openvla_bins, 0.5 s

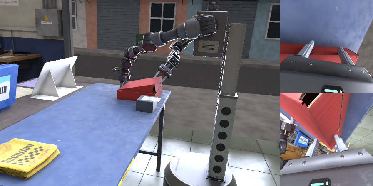R 139 -101 1755, -61 73 -31, 78 63 -5, 52. L -136 -54 1842, -15 83 54, 29 -49 82, 80. Base. Camera 1331, 4 -96 -28

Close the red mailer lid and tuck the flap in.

123 128 129 128 128 128 118 128 128 128 128 128 128 184 128 128 128
